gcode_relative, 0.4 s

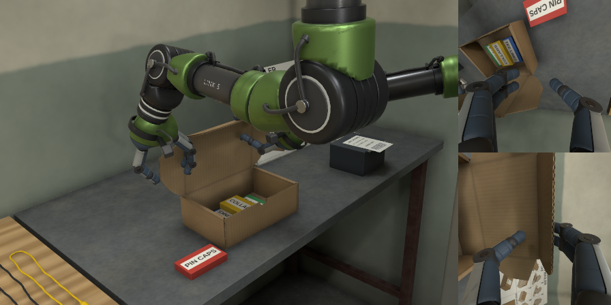R 488 20 215, 94 33 -11, 9 7 99, 35, tips 0 -23 145, 12 28 147, -12 28 146. L 467 233 180, 20 -33 -92, 33 91 -25, 49, tips 0 33 145, 12 -32 147, -12 -33 147. Base. Camera -328 653 575, 75 -54 -38, -60 -80 -5

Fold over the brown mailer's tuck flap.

T1 G91 G1 X-4.9 Y-18.7 Z-2.7 A-18.3 B-1.9 C18.4 S48.0
T1 M100 (index) 0.0 2.2 -0.8
T1 M100 (middle) 0.0 -4.3 0.3
T2 G91 G1 X32.4 Y5.9 Z10.0 A0.6 B-12.4 C-20.1 S44.1
T2 M100 (thumb) 0.0 1.0 0.0
T2 M100 (index) 0.0 0.9 -0.4
T2 M100 (middle) 0.0 0.8 0.0
